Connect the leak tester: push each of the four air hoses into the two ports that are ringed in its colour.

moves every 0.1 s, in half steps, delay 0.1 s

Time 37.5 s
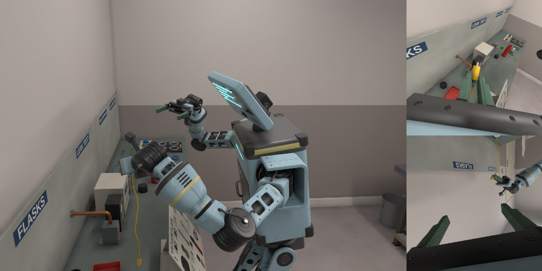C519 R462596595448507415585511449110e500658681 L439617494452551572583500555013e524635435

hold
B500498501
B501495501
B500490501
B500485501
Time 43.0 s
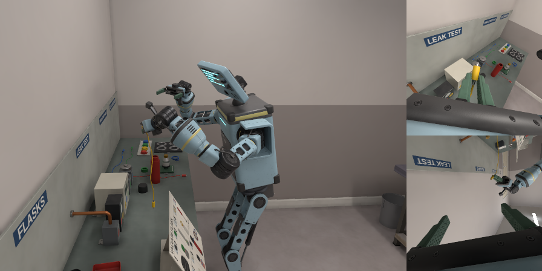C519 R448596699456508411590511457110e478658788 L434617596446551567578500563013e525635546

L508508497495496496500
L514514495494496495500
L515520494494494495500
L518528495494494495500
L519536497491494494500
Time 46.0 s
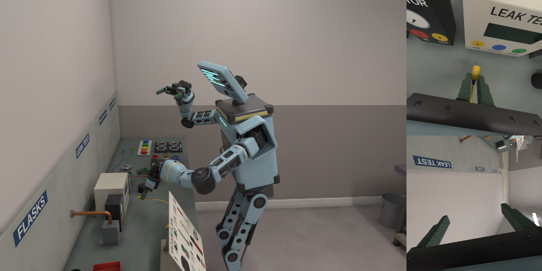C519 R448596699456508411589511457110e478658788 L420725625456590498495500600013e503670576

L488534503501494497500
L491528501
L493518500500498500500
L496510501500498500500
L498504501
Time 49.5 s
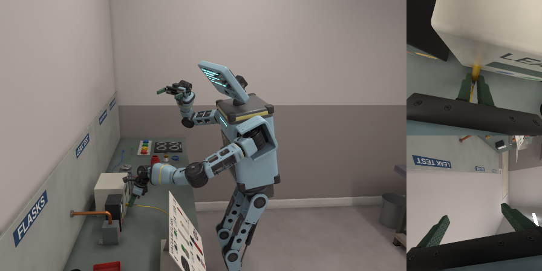C519 R448596699456507411589511457110e478658788 L404733624458591496490500599013e495671592

L503498501500500500500
hold
L503500501
hold
hold
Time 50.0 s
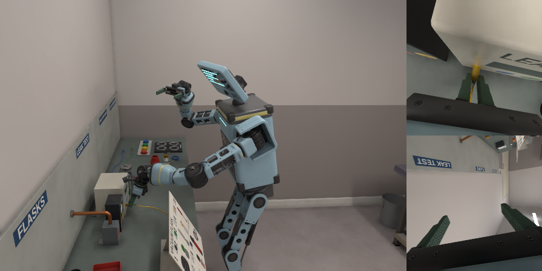C519 R448596699456508411590511457110e478658788 L404733624458591496490500599013e495671591

L500500500
hold
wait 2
L502500499500500500518
hold
hold
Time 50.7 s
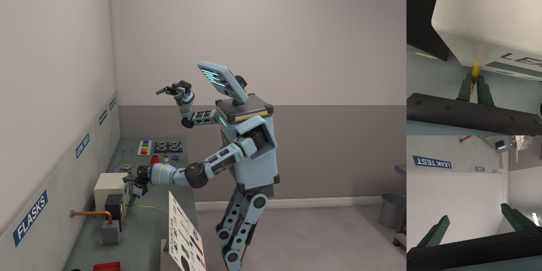C519 R448596699456508411590511457110e478658788 L404734623458591496490500599020e495671591

hold
hold
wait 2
L503490501
L510482500500498500500
L518472495500496500500
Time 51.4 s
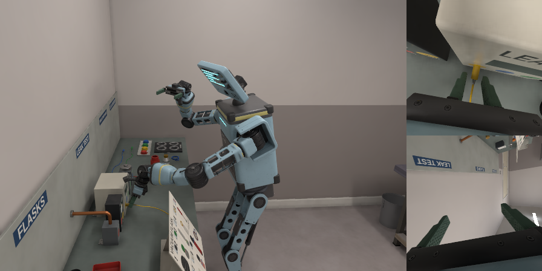C519 R448596699456508411590511457110e478658788 L405732624458591496490500599031e495671591

L529466490500492500509
L544462482500486500500
L557466473500480500500
L570474464500474500500
L582482457500468500500
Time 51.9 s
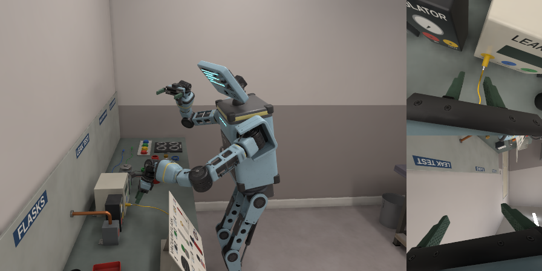C519 R448596699456508411590511457110e478658788 L417723619459591490477500597040e500670580

L587488450500464500500e546500442
L589492449502464499500
L590492451501464497500
L590494451499464498500
L588494452500462500500
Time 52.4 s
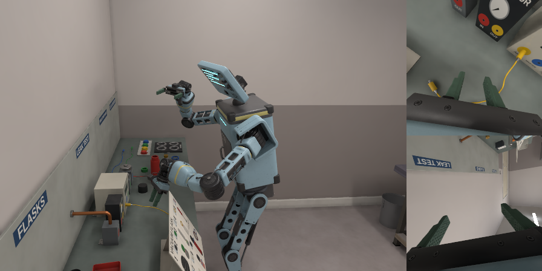C519 R448596699456508411590511457110e478658788 L441720606464591478447500585040e513671565

L587496453500462500500
L577502457499464498500e542498469
L565512463499464498500e533500478
L551522472499464498500
L538530481500464500500
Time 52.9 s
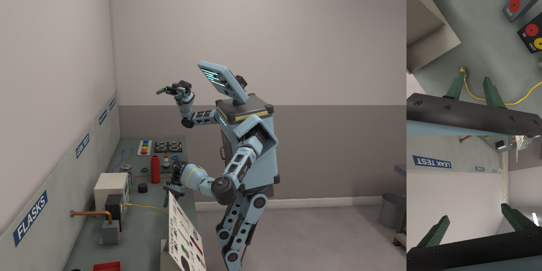C519 R448596699456508411590511457110e478658788 L461721595474591467421500562040e526671556

L523536487500464500500
L514538493500466500500
L509534496500472500500
L508528497500478500500
L505518497500486500500
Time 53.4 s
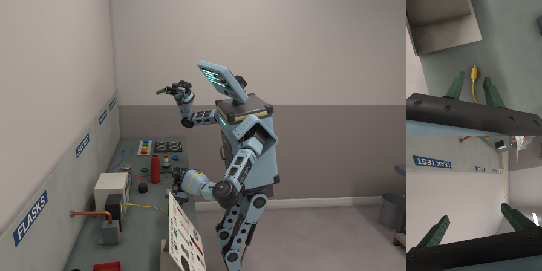C519 R448596699456508411590511457110e478658788 L466730592485591461407500536040e528677558

L503512498500492500500
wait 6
L498500501
hold
hold
hold
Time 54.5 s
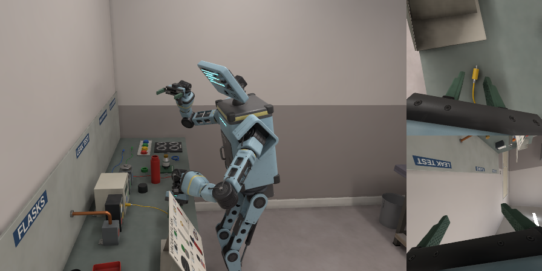C519 R448596699456508411590511457110e478658788 L467732592487591460405500531040e528679559

L498518501
L496536505499502498500
L496544508e495510511
L496540505500502500500
L497536502
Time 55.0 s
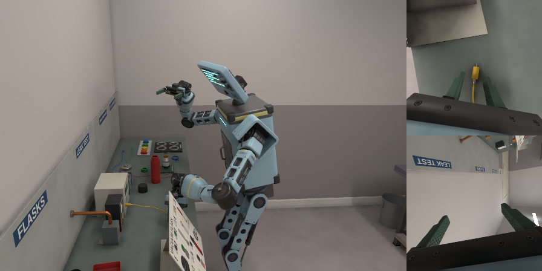C519 R448596699456508411590511457110e478658788 L466740593487591460405501532040e527681561

L500530500
L502516499
hold
hold
hold
L500502500502500499460
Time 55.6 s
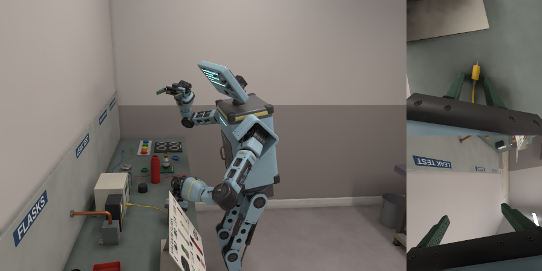C519 R448596699456508411590511457110e478658788 L466744593486590460405500532040e528682562

hold
hold
L502502499499500498500
hold
hold
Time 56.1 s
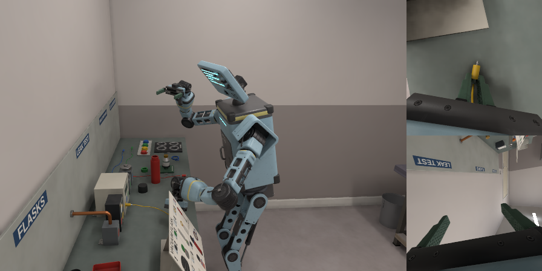C519 R448596699456508411590511457110e478658788 L465744593487591460405500532013e528682562

L502500499
L502494499
L500484500
L491468501500504500500
L485460503499510498500
L476458504499516498500
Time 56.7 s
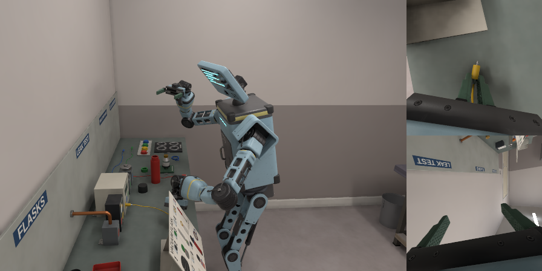C519 R448596699456508411590511457110e478658788 L465741593486591460406500533013e527681562

L467458505499522498500
L458464506499528496500
L451470509499534496500
L449476510498534497500e473476504
L449478510498534497500
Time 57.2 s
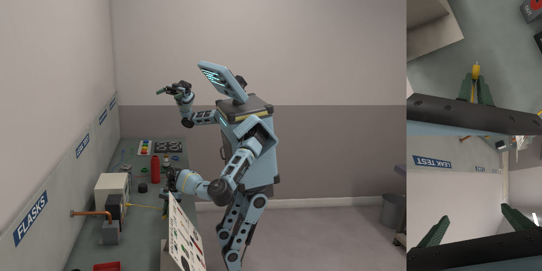C519 R448596699456508411590511457110e478658788 L455730595480591463416503554013e522676562

L449480510499536498500
L451486509499536498500
L451488509496534498500
L447490512496534498500
L449492513498534497500
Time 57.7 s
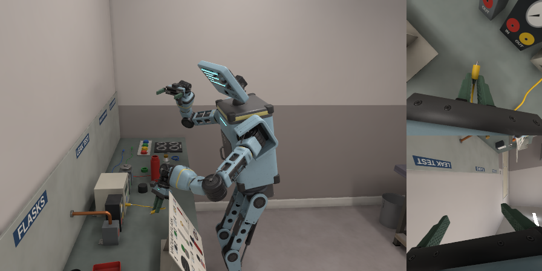C519 R448596699456508411590511457110e478658788 L442725597471591469438507578013e515671564

L449494510498534497500
L452496511497534499500
L452500511497536499500
L455512509497534499500
L460526505497530499500e486496512
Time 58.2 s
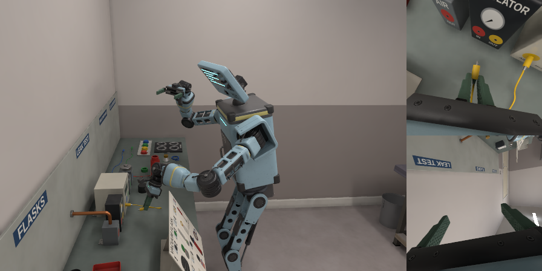C519 R448596699456508411590511457110e478658788 L428724600464591477466511594013e509669568

L469536504498526501500
L476538504500522500500
L487532502500514500500
L494522502500508500500
L497512502
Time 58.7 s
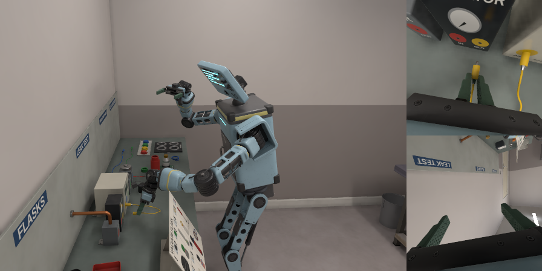C519 R448596699456508411590511457110e478658788 L420733601460590484488512599013e507670571

hold
hold
hold
L491498494
L480496492
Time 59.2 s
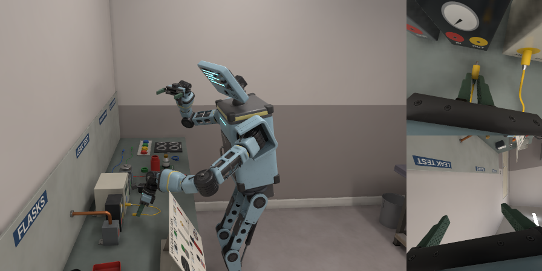C519 R448596699456508411590511457110e478658788 L419734602460590485490512599013e507670572

L473494492499500503500
L472494490
L476496492
L481498496
L484500498
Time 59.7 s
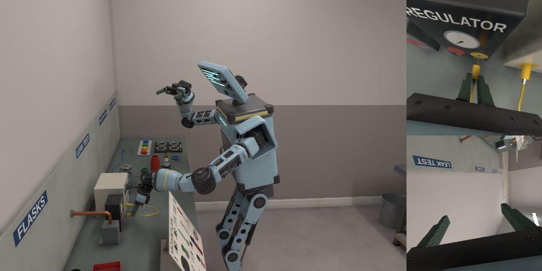C519 R448596699456508411590511457110e478658788 L413733599459590484489512599013e504669575

L484500498
L486498497
L487498499499500503500
L486498500
L482496498499500506500
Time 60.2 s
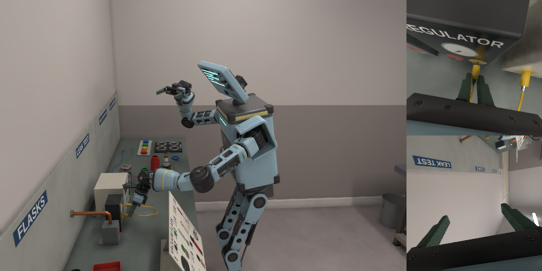C519 R448596699456508411590511457110e478658788 L409733599459590484489512599013e501669578

L479496497
L476494497500500507500
L473494496
L471494496500502510500
L474494498
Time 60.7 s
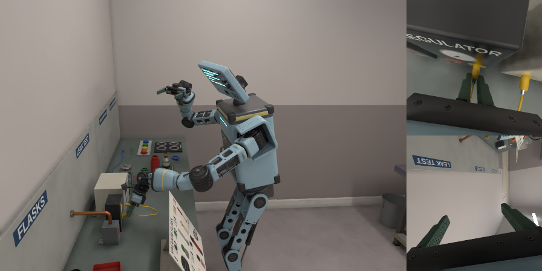C519 R449596699456507411590511457110e478658788 L408733599458590484489512599013e500669580

hold
hold
hold
L484494498499500506500
L492496498499500503500
L497498499500500500500
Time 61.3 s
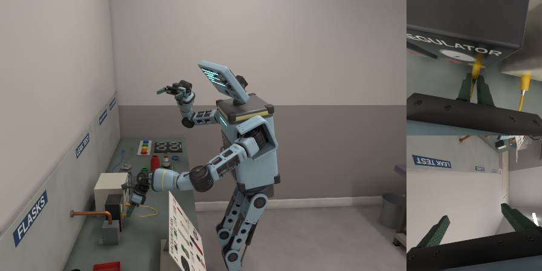C519 R449596699456507411589511457110e478658788 L408733599458589484489513599013e500669579

L503498501502500499500
L503498501
hold
hold
L503498501500500500518
hold
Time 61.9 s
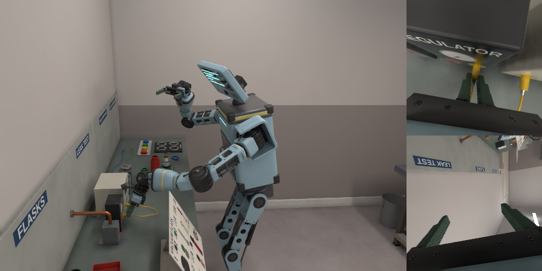C519 R448596699456508411590511457110e478658788 L408733599459590485489512599013e501669579

hold
L502502499
hold
L500500500
hold
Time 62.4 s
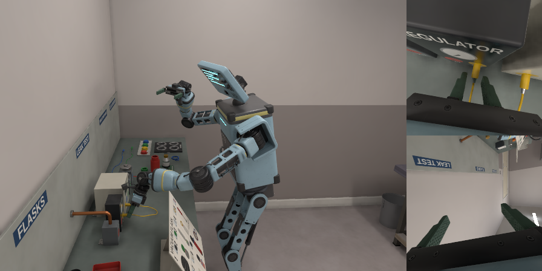C519 R448596699456508411590511457110e478658788 L408733599459590485489512599031e501669579

hold
hold
L503490501
L505480504500500500509e501486487
L511468512500504500500
L516460520500508500500
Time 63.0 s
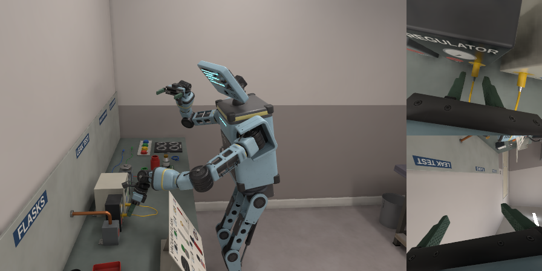C519 R448596699456508411590511457110e478658788 L409730599459590485490512599040e501668577

L522452533500516500500
L528450544502522499500
L530456555502528499500
L530462562503534501500
L532468565503536501500
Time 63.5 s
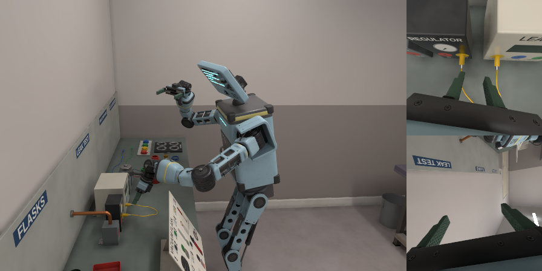C519 R448596699456508411590511457110e478658788 L416718611456590494509511599040e503664572

L532468565504536499500
L532468565503536498500e497484495
L532470565502536499500
L535470566502536499500
L541470567502536499500
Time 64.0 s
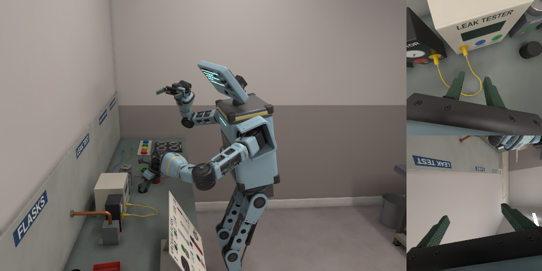C519 R448596699456508411590511457110e478658788 L425710629458590511542509590040e504661569

L544466569504536499500
L552468569503536498500
L559468569502536499500
L563468568502536499500
L565468567503536498500e488486508
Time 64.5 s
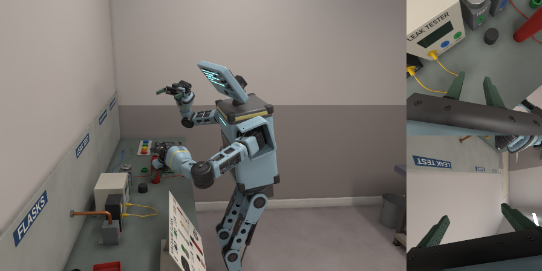C519 R448596699456508411590511457110e478658788 L439701648465590526570507571040e502660570

L566466569503536498500
L568466568502536499500
L569466567501536497500
L570468568502536496500
L569468569502536496500
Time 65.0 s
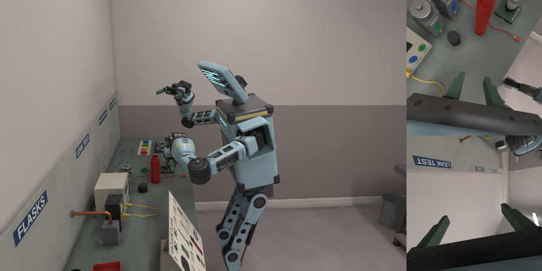C519 R448596699456508411590511457110e478658788 L458692666477590537590505543040e498657574

L569466569502538499500
L569466567502536499500
L571468565501536497500
L569466567501536497500
L568466565501536497500e472480558
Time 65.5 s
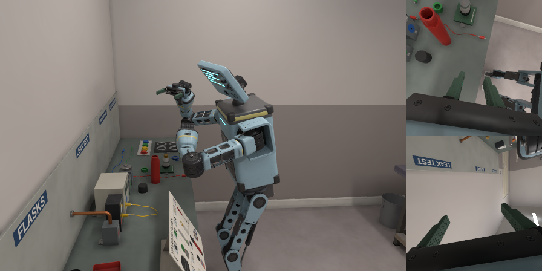C519 R448596699456508411590511457110e478658788 L477683684493590543599503510040e491654585

L569468567501536497500e472478562
L567468563501536497500
L565470560501534497500
L555472552501528497500
L545478542501522497500
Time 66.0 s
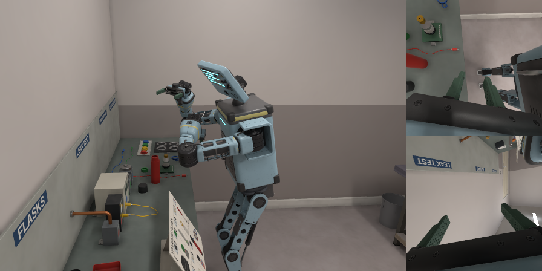C519 R448596699456508411590511457110e478658788 L495674701509590543597501477040e484649603

L531486527502516499500
L517492515502510499500
L507496507
L502500503500502500500
L500500500
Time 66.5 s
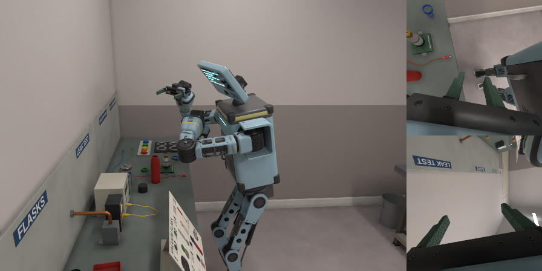C519 R448596699456508411590511457110e478658788 L501671707515589542594500467040e482647612

hold
hold
B501497501
B503492502
B504486503
B505480504
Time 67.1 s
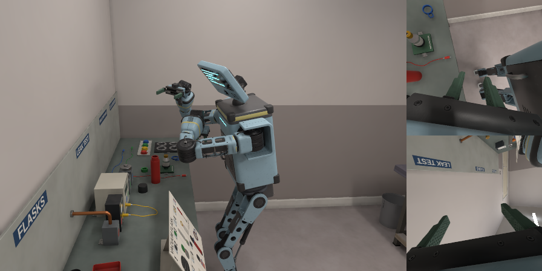C519 R448596699456508410590511457110e477658789 L501671707515589542594500467040e482647613

B507475506
B508472507
B509468508
B510466508
B510464509
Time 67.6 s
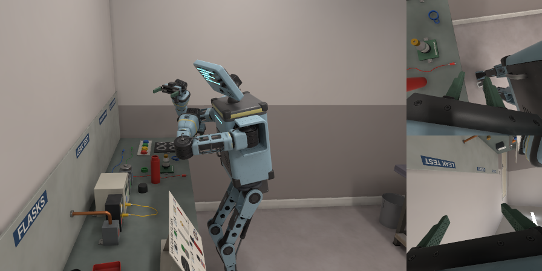C519 R441596710458508410591511459110e469658800 L494671719514589543595500469040e477647624

B510464509
B510465508
B509467508
B508470508
B508473507
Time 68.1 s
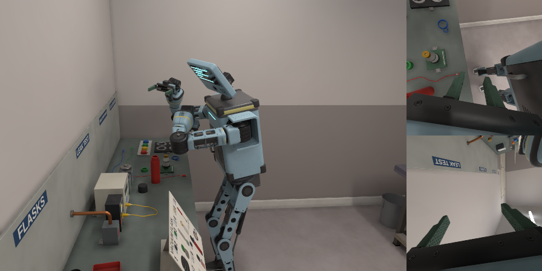C519 R431596725461508408592511462110e457658816 L484671736512589543596500472040e471647640

B507477505
B505482504
B503487503
B502493502
hold
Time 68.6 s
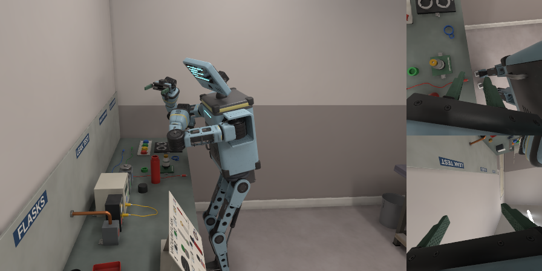C519 R425597734463508407593511464110e449658825 L478671745512589543597500474040e467647649

hold
L499508496500504500500
L498520497500508500500
L495538496500512500500
L493554493498518501500
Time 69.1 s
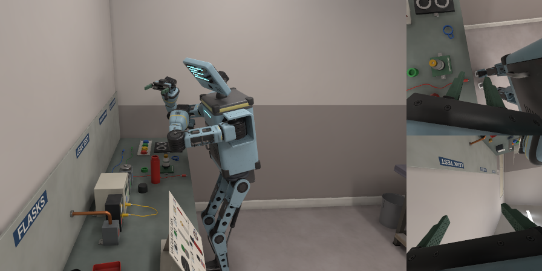C519 R425596733463508407593511464110e448658825 L478673745513589543596500472040e467648648

L492572488498526501500
L491588487500532500500
L490598485500536500500
L489600483498536501500
L489602483498536501500
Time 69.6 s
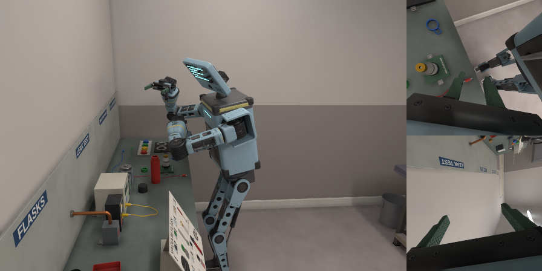C519 R425596733463508407593511464110e448658825 L475694742523590538586500448040e470660646

L487602485498536501500
L488600486498534501500
L491592487499528503500
L493580490499520503500
L494564492499514503500
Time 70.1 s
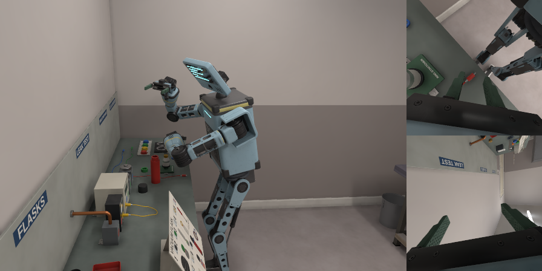C519 R425596733463508407593511464110e448658825 L472721738533590528565500424040e474671649

L497542495500508500500
L499526498500504500500
L500512500
hold
hold
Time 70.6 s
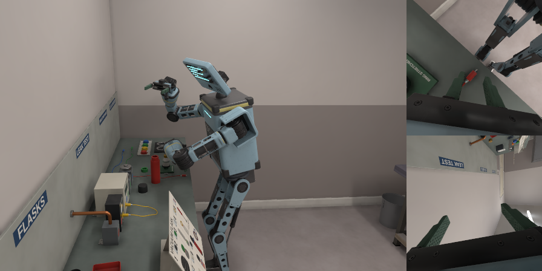C519 R425596733463508407593511464110e448658825 L471732737534591525559500419040e476675650

L498502501500510500500e492490510
L497504502500524500500
L497506502500532500500
L497508499500534500500
L497508499500534500500
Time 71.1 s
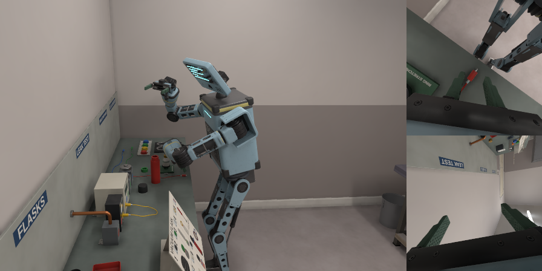C519 R425596733463508407593511464110e448658825 L471733737537591520547500412040e475673654

L496508501500534500500
L496508501500534500500
L496506501500532500500
L496506501498532501500
L496510501498530501500
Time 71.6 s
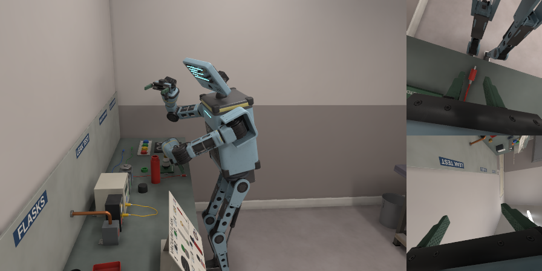C519 R425596733463508407593511464110e448658825 L470735737542591507517500401040e473672662

L497524499500522500500
L499536498500512500500
L500538500500506500500
L500532500
L500520500
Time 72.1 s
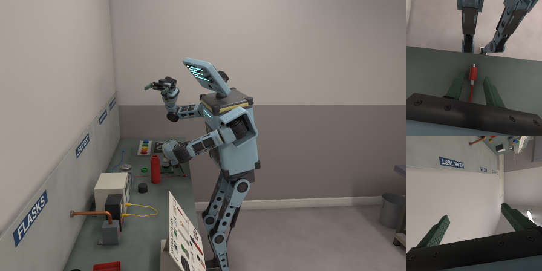C519 R425596733463508407593511464110e448658825 L469742737542591499499500400040e474674669

hold
hold
hold
hold
L498502501500498500460
hold
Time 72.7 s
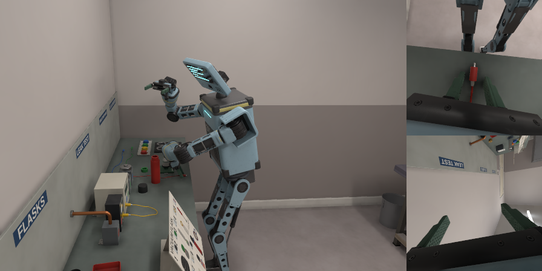C519 R425596733463508407593511464110e448658825 L469744737542591499498500400040e475675669

L500500500
hold
hold
hold
hold
L500498500
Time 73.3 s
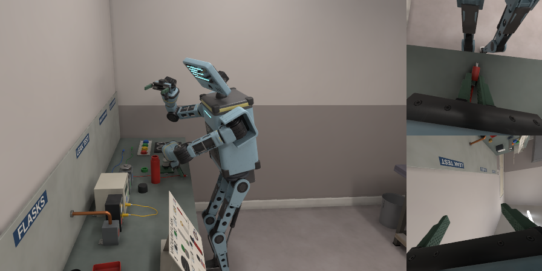C519 R425596733463508407593511464110e448658825 L469744737542591500499500400013e475675669

L500492500
L500482500
L500472500
L500462500e487478492
L500456500
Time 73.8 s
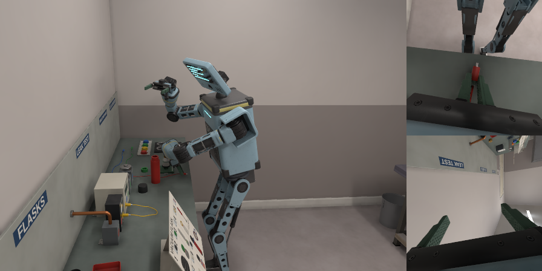C519 R425596733463508407593511464110e448658825 L469740737542591500499500400013e474673668

L497448499
L496442501500498500500
L492436498499496498500
L487436499499492496500
L481430501501490494500
